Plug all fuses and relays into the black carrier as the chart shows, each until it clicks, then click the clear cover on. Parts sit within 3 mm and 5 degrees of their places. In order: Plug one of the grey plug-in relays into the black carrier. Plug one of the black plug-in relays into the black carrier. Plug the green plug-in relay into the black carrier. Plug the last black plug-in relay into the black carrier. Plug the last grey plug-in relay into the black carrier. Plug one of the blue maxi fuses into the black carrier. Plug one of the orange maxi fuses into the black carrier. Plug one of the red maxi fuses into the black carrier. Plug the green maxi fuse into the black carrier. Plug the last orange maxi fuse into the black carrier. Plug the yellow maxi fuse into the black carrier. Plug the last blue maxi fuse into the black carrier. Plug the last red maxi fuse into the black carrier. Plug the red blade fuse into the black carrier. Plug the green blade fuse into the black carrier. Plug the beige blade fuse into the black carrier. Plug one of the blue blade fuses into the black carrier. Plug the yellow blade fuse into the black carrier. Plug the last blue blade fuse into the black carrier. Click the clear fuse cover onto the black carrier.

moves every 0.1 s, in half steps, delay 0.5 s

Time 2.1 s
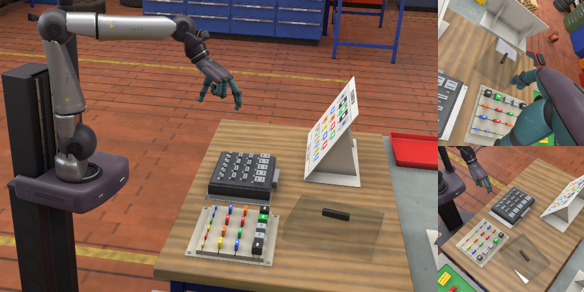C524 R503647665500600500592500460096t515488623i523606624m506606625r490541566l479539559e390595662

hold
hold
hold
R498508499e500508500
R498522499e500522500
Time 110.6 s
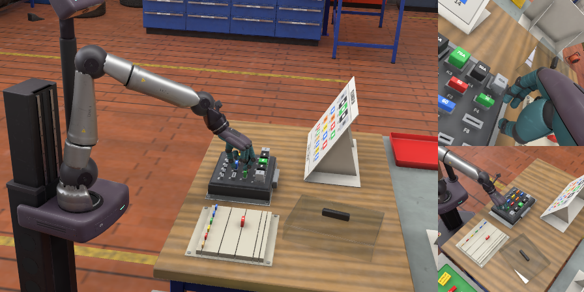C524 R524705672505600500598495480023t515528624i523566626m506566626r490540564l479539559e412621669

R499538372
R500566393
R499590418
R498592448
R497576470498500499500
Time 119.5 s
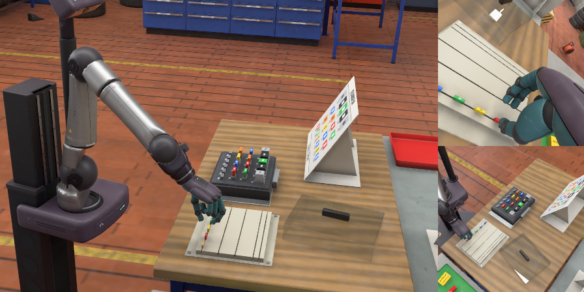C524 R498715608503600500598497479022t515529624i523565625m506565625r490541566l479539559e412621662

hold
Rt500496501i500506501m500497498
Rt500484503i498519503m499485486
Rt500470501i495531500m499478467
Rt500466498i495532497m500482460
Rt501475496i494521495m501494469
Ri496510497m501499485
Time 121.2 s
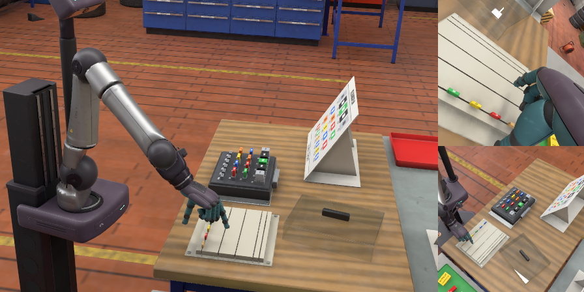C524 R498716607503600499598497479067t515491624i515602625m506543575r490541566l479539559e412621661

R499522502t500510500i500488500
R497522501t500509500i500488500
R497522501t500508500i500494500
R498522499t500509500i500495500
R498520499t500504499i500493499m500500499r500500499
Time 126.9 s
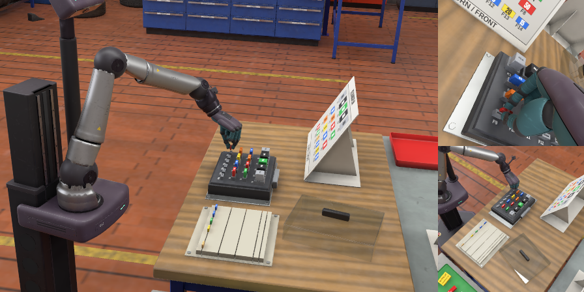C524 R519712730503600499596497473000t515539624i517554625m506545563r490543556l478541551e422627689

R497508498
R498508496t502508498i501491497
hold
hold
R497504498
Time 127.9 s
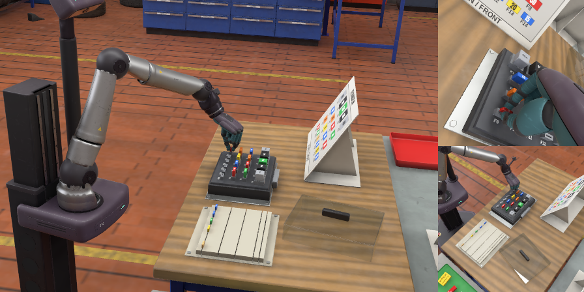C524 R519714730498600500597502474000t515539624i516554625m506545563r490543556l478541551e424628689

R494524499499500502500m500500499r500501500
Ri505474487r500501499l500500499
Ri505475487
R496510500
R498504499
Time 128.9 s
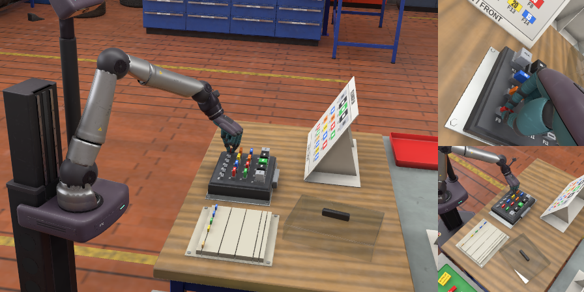C524 R519715730498600500597502474000t515540624i516554625m506545563r490543556l478541551e424628689

R497496498t499500500i500499500
R497480498t500498500i499502500
R497462494t500496500i499504500
R494452471t500494500i499506499m500500502r500499502l500500501
R488454442501500498500t500494500i499507499m500497504r500497504l501498505
R482470408i499504500m500499507r500499505l501499504
R477486385499498497500m500500504r500499503l501498504
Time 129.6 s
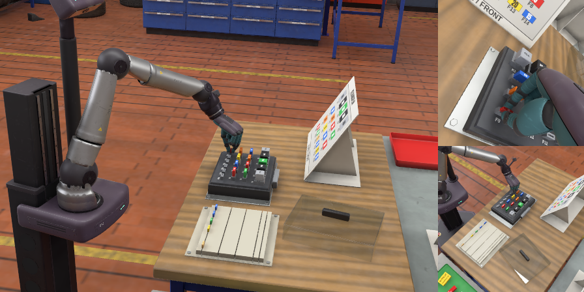C524 R519715730498600500597502474000t515539624i517555626m506545563r490543556l478541551e424628689

R475496369m500500503r500500502l501499504
R473502364499498497500m500500502r500500502l501499504
R474504359499498497500m500500502r500500502l500501503
R474504359m500500502r500500502l500500501
R474504359m500500502r500500502l500500501
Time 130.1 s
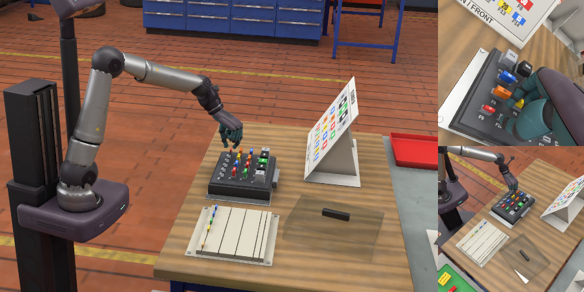C524 R517708721498600500597502474006t515532624i515563625m507543568r490541560l478540555e418624681

R474504359499498497500m500500502r500500502
R472504358m500500502
R472504358r500499501
R472504358499498497500m500501502r500499501
R474504359
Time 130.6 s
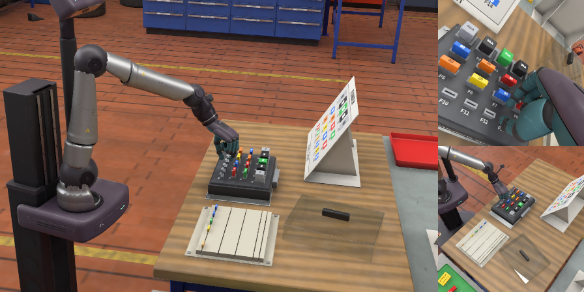C524 R513708694500600500597500476006t515531624i515562625m507543571r490541563l478539559e408621669

R472504358
R473506357499498497500
R474510359
R474520362
R476542375499498497500
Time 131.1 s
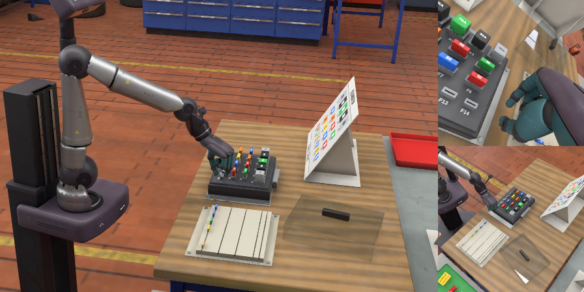C524 R508710667501600500597499477006t515531624i515562625m507543574r490540566l479539560e400620663

R481564394
R485572426
R491568455
R494548478
R496526491
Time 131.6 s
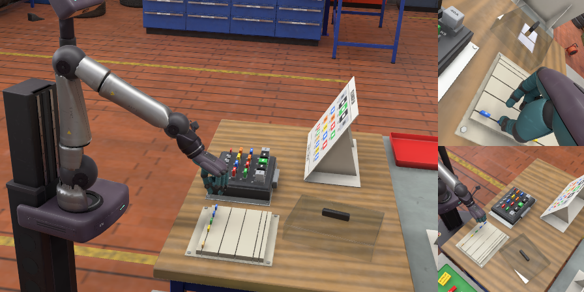C524 R503712640502600500598498478007t515531624i515562625m507544574r490540566l479539560e400620663

hold
hold
hold
hold
Rt500504500i500496500
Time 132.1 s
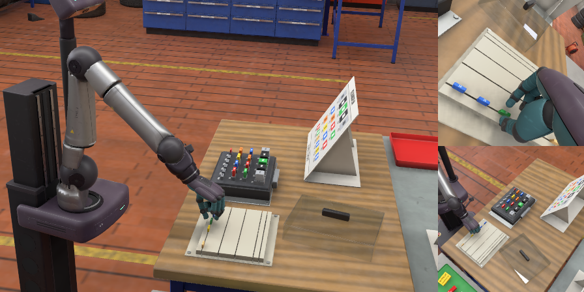C524 R502724628503600500598497479007t515531624i515562625m507544574r490540566l479539560e410620663

hold
Ri500496500
Rt500503500i501496500
Rt500503500i501496500
Rt500503500i501495500
Rt500503500i500495500
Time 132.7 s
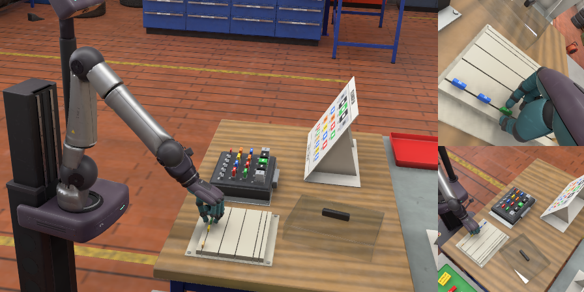C524 R501725628503600499598497479003t515534624i516559625m507544574r490540566l479539560e410620663

Rt500499500i500499499
Rt501504499i501495498m500500499r500500499l500500499
Rt501509497i502491496m500500497r500500497l501500497
R498496499t501510497
R499480502i501491497m500500497r500500497l501501497
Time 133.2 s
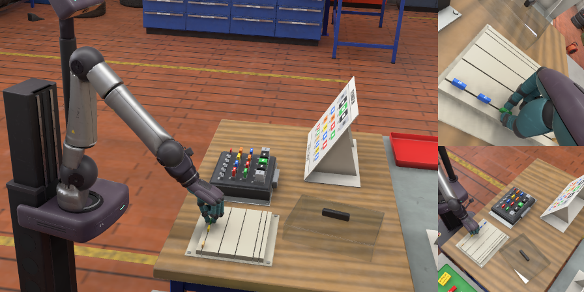C524 R502725628503600499598497479000t515537624i516555626m507544574r490540566l479539560e410620663

R500462507m500500497r500500497l501501497
R503442527m500500497
R507434555t501509497m500500497r500500497l500500498
R512442586500502500500
R517458610m500500497r500501497l500500498
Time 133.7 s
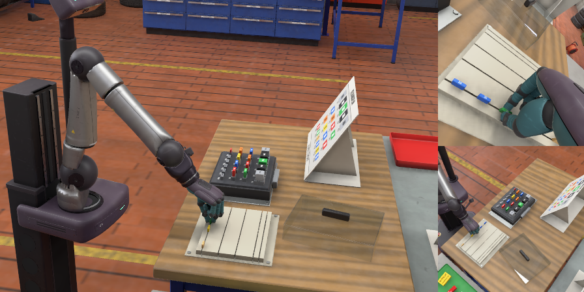C524 R502724628503600499598497479000t515538624i517554625m507544571r490540563l479539557e410620663

R519472625500504500500
R521480633m500500497l500501498
R522482636498504499500m500500497r499501499
R522484636
R522484636501504498500
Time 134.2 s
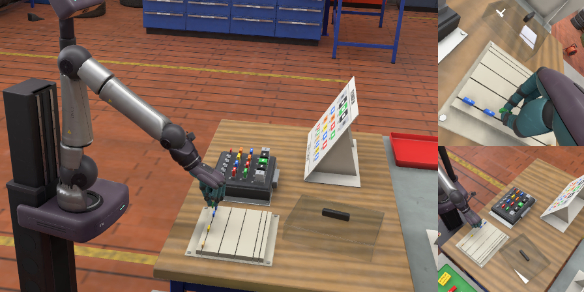C524 R503714639503600500598497478000t515538624i516554625m507544567r491540559l479540553e400620663

R521486638501504498500i502491496m500501499r500501499l500501499
R521486638
R521486638
R521486638500504500500e544506544
R521486638
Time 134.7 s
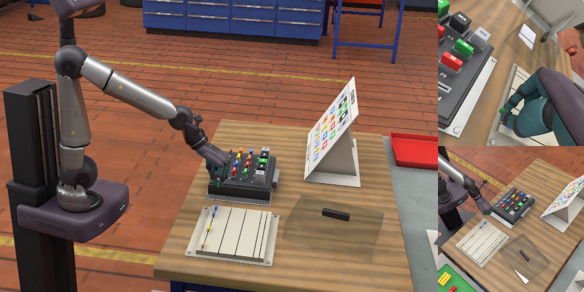C524 R508710666503600499597497477000t515538624i516554625m507544563r490541557l478541551e400620663

R521488638
R520488635501502498500
R519496629503502499500
R516504619503502499500
R512522590
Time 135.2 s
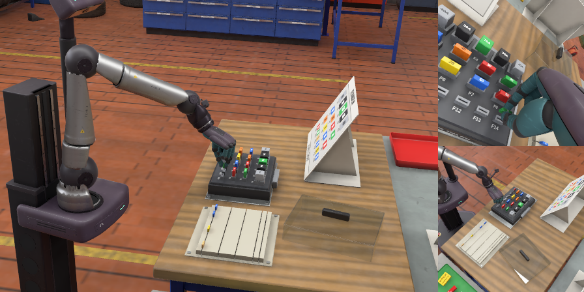C524 R513708693503600498597497474000t515539624i517554625m507545563r490542556l478542551e408620669

R508532558500502500500
R503528530
hold
R498506503
hold
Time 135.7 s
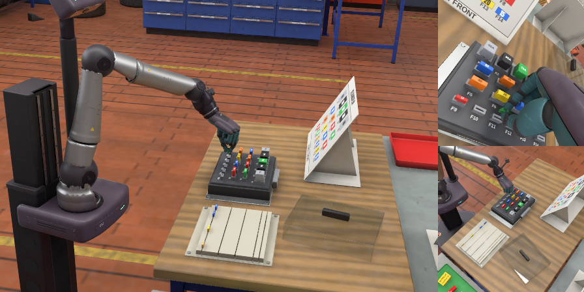C524 R517708717503600499596497473000t515539624i517554625m507545563r490542556l478542551e417624680

hold
hold
R498502499
R499504497
R499506497
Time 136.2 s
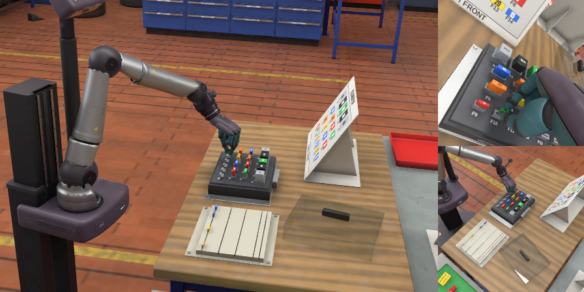C524 R517712721503600499596497472000t515539624i517554625m507545563r490542556l478542551e419625684

R499506497
R498506499
R497508498
R497508498
R497508498
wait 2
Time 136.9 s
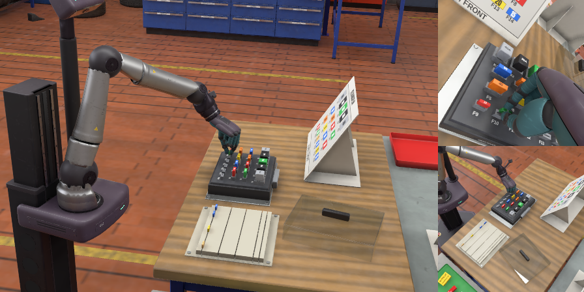C524 R517713721503600499596497472000t515539624i517554625m507545563r490542556l478542551e419625684

hold
R497508498t503515495i502484494m500500501r500501501l500500501
R496510500t504524489i504476488
R494518499t504525488i505474487r500501500
R494526499
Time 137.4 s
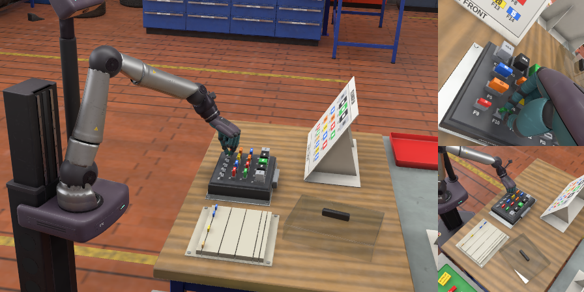C524 R517713721503600499596497472000t515539624i517554625m507545563r490542556l478542551e419625684

Rt504524489m500500499
Rl501500499
R497510498
R498506499
R498504499
hold
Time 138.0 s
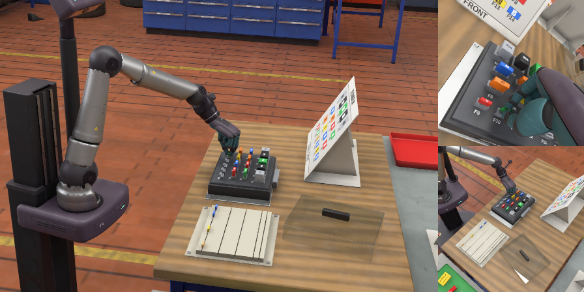C524 R517715721504600499596496472000t515541623i516554625m507545563r490543556l478542551e420625685

hold
hold
R497504498t502512495i502486494
R497498498t499500500i500499500
R497480498t500498500i500502500
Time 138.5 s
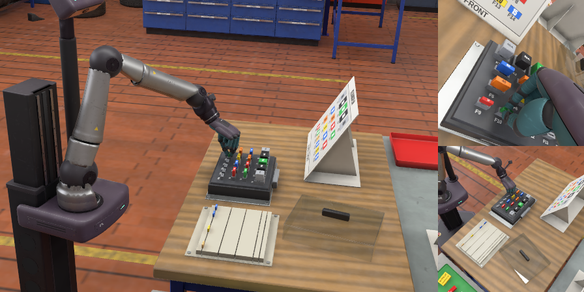C524 R517715721504600499596496472000t515540623i516554625m507545563r490543556l478542551e420625685

R496462491t500496500i499504500
R491454464t500494500i499506499m500500502r500499502l500499501
R487456432500498500500t500494501i499506500m500497504r500500504l500498505
R479474397m499500505r500499504l500499504
R477490373500498500500m500498506l501498504
R474502359500498500500m500500507r500497504l501499504
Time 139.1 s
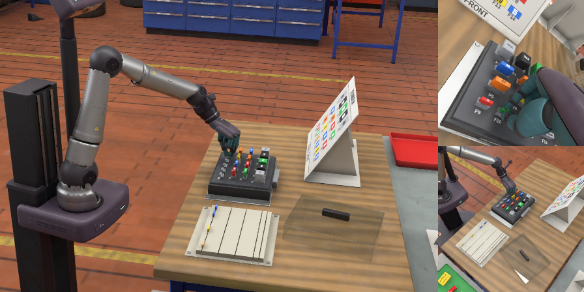C524 R517713721503600499596497472000t515538623i516557625m507545563r490543556l478542551e419625684

R472506354500498500500r500498504l500499504
R472508351500498500500r500499504
R472508351m499501502
R472508351500498500500r500500502
R472508351l501500501
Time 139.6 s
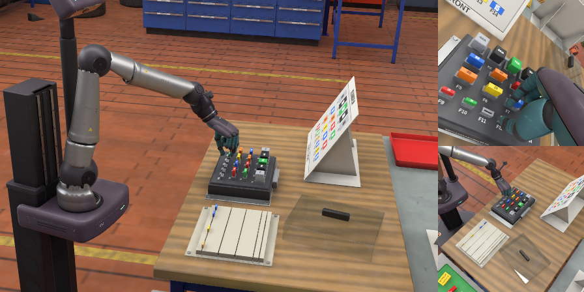C524 R514708702503600499596497473006t514531624i515563625m507543570r490541561l479539556e411621673

R472508351500498500500
R472508351
R472508351498498499500
R473508349498498499500
R473508349
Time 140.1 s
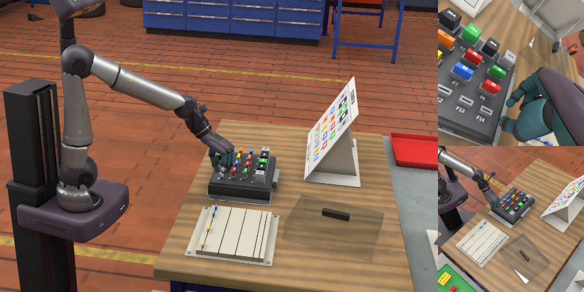C524 R509710673503600499597497475007t515531624i515563625m506544574r490540566l478539559e402620664

R473506349498496499500
R471508348
R473506349
R473508349
R473512352499498497500e579506500
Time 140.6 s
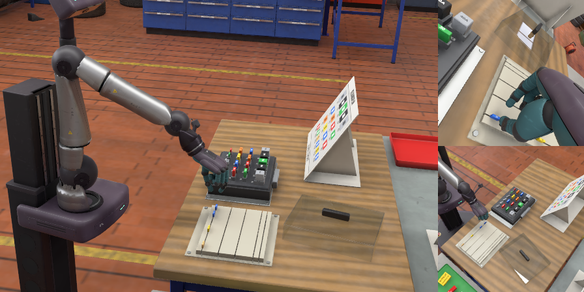C524 R504712644503600499597497476007t515531624i515563625m506544574r490540566l479539560e398620662

R474526359501496498500e595512489
R477542373
R482554404
R487560439498498499500
R492546470
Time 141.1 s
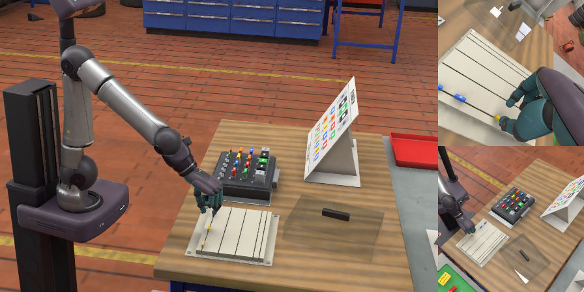C524 R499714615503600499597497477007t515531624i515563625m506544574r490540566l479539560e407620663

hold
hold
hold
hold
hold
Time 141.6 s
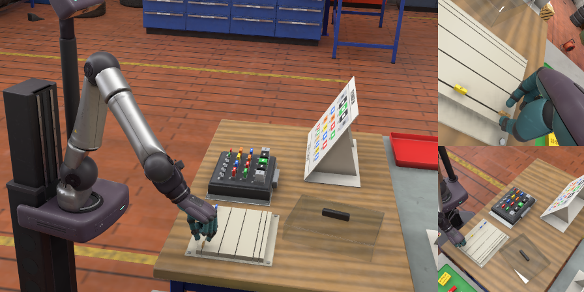C524 R496723597503600500598497479007t515531624i515563625m506544574r490540566l479539560e423623658

Rt501505500i501495500
R500498500
Rt500505500i500495500
Rt500504500i500495500
R499500502t500504500i501495500
Rt500504500i501494500
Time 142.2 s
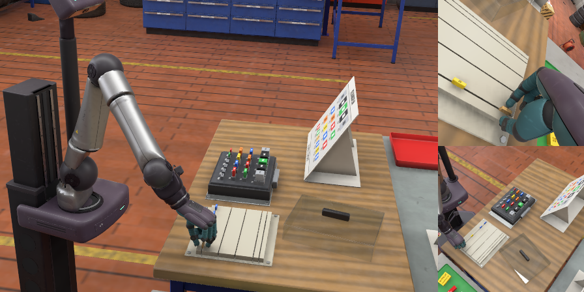C524 R496725597503600499598497479005t515532624i515562626m506544574r490540566l479539560e424624658

Rt500502499i500497499
Rt501506498i501493497m500500498r500500498l500501499
Rt501510496i502490495m500500497r500500497l500500497
Ri502490496l501500497
R497488501t501510497m500500497r500500497l501500497
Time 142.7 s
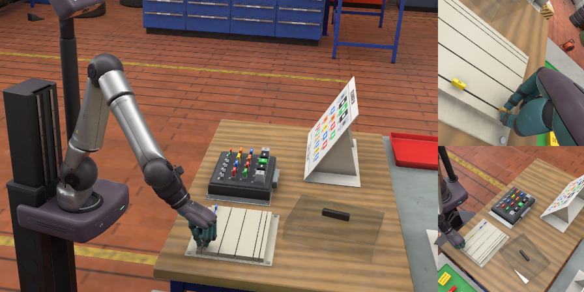C524 R496725597503600499598497479000t515538625i516555626m506544574r490540566l479539560e424624658

R498468503m500500497r500500497l501501497
R501448519m501500497r500500497
R507434548500502500500m501500497r500500497l500500498
R513440584m500500497r500500497l500500498
R517456612
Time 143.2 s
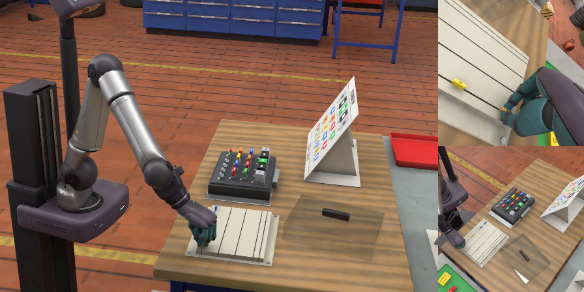C524 R496725597503600499598497479000t515539624i517555625m506544571r490540563l479539557e424624658

R520474632500502500500m500500497r499501498l500501498
R522484640
R523488646501504498500
R525490647m500501498r500501499l500501499
R525490647
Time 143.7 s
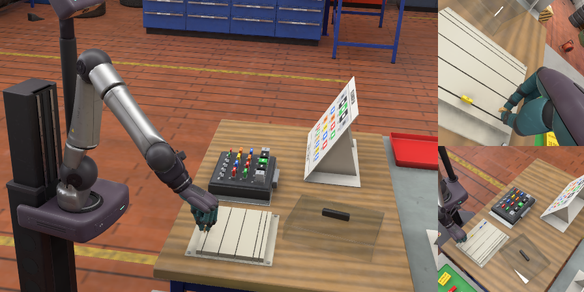C524 R498715607503600499598497478000t515539624i517555625m506544566r491540559l479540553e412621663

R525492647500502500500
R523492646500502500500r500502499
R523492646500504500500
R523490646
R523492646501504498500
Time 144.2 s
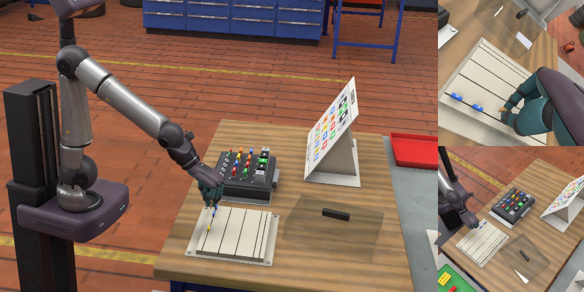C524 R502712636503600499597497477000t515539624i517555625m507545563r490541557l478541551e399620663

R522492648
R522492648501504498500
R522492648
R523492646e547506551
R524492644501502498500
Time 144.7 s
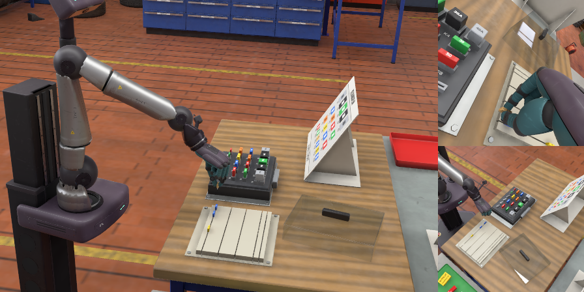C524 R507711664503600499597497475000t515539624i517555625m507545563r490543556l478541551e400620663

R523492643
R518500624500502500500
R511512595
R507518560
R502514532t502509497
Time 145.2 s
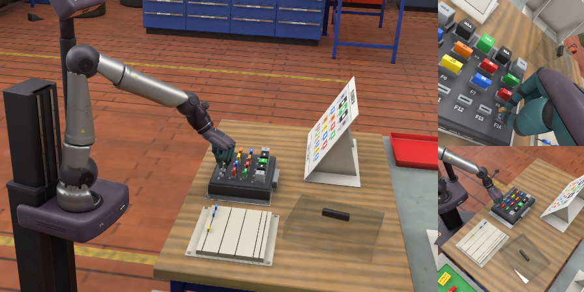C524 R512710693503600499596497473000t515539624i517555625m507545563r490543556l478541551e408621671

hold
R500502504501500498500
hold
hold
hold
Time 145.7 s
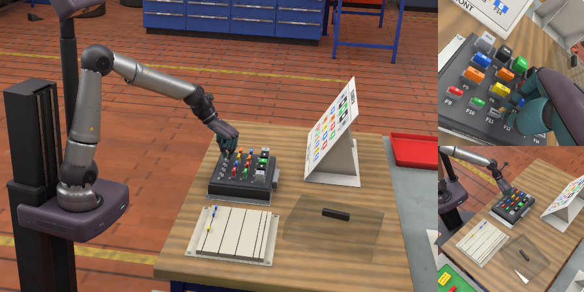C524 R515712711503600498596497472000t515539624i517555625m507545563r490543556l478541551e415623680

R498500496500498500500
R498500496500496500500
R498502496
R499504497
R498506499
R498508499
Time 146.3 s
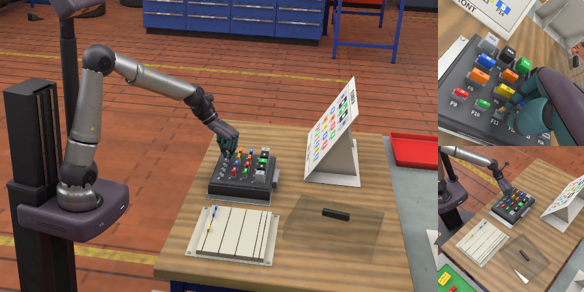C524 R515712712503600499596496472000t516539624i517555625m507545563r490543556l478541551e415623680

R497508498
hold
R497506498
hold
hold
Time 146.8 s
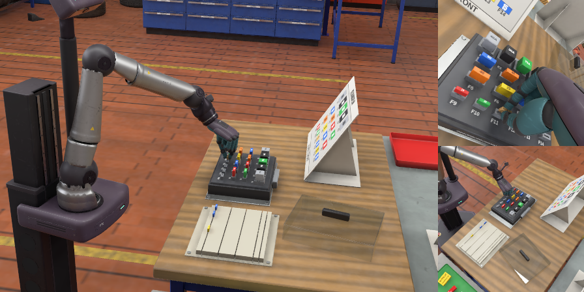C524 R516713712503600499597496474000t516539624i517555625m507545563r490543556l478541551e415623680

R497506498t503512496i502487496
R497508498t504520491i504479491m500500501r500500501l500500501
R495516497t504526488i505473487
R494524499t504526487
R494524499i506473486m500500499r499500499l500500499
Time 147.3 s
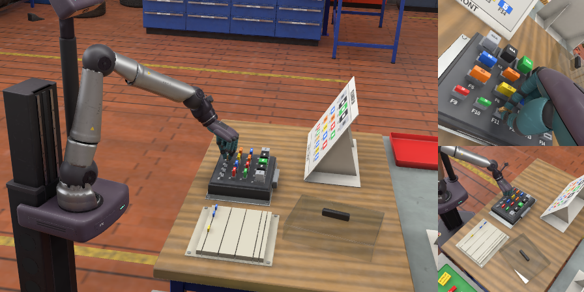C524 R515713712504600499597496474000t516540624i517555625m507545563r490543556l478541551e415623680

Rt505525488
R497510498
R498504499
R498502499
hold
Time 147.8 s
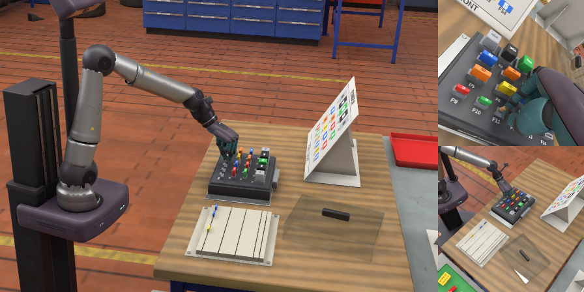C524 R515715712504600499596496474000t515541623i516555626m507545564r490543557l478541552e416623680

hold
hold
R498502499t502513495i502486494
R498496499t500501500i500499500
R497480498t500498500i500502500
